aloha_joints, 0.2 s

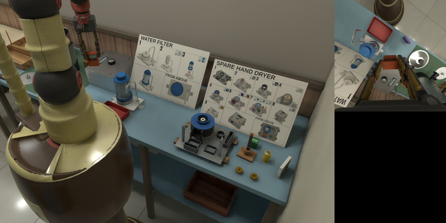R joints -47 9 35 95 0 40 1, 391 393 297, 0 1 -100, -72 70 0, 47. Torso joints 426. Base. Camera -236 -665 969, 55 50 -67, 66 -75 -2
[-0.826, 0.156, 0.610, 1.655, 0.006, 0.705, 0.021, 0.35, 0.426, 0.000, 0.000, 0.000]

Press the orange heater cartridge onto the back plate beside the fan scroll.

[-0.746, 0.082, 0.635, 1.742, -0.003, 0.674, 0.000, 0.27, 0.426, 0.000, 0.000, 0.000]
